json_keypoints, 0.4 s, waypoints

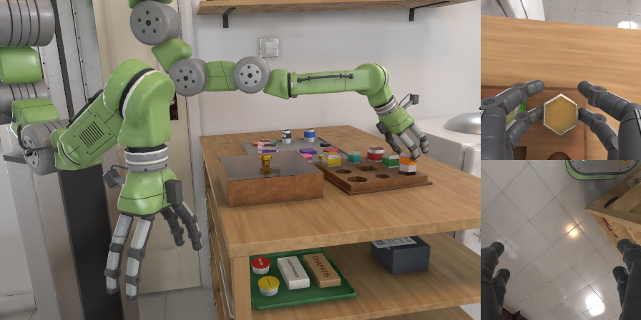R 452 -266 927, 0 0 -100, -1 100 0, 126, tips 18 -74 147, 18 74 147, -18 74 147, -18 -74 147. L 716 495 940, 41 40 -82, 69 -73 0, 38, tips 18 27 147, 18 -27 147, -18 -27 147, -18 28 147. Base. Camera 830 -648 1226, -49 83 -27, 87 50 -4
{"right": {"points": [451.6, -265.7, 1047.1, 452.2, -339.2, 927.4, 450.8, -193.1, 926.8], "thumb": [18.4, -73.8, 146.7], "index": [18.4, 73.7, 146.7], "middle": [-18.4, 73.7, 146.7], "ring": [-18.4, -73.7, 146.7]}, "left": {"points": [666.7, 447.1, 1038.4, 735.9, 473.7, 939.8, 696.3, 515.5, 940.0], "thumb": [18.4, 26.5, 146.8], "index": [18.4, -27.0, 146.7], "middle": [-18.4, -27.2, 146.8], "ring": [-18.4, 27.6, 146.7]}, "base": [0.0, 0.0, 0.000]}

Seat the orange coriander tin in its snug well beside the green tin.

{"right": {"points": [451.7, -266.6, 1047.4, 451.6, -339.6, 927.4, 451.6, -193.5, 927.5]}, "left": {"points": [666.0, 447.4, 1020.2, 737.0, 472.1, 921.8, 695.2, 517.0, 922.0], "thumb": [18.4, 29.5, 146.8], "index": [18.4, -30.0, 146.7], "middle": [-18.4, -21.2, 144.3], "ring": [-18.4, 20.5, 144.7]}, "base": [-0.1, -0.4, 0.000]}
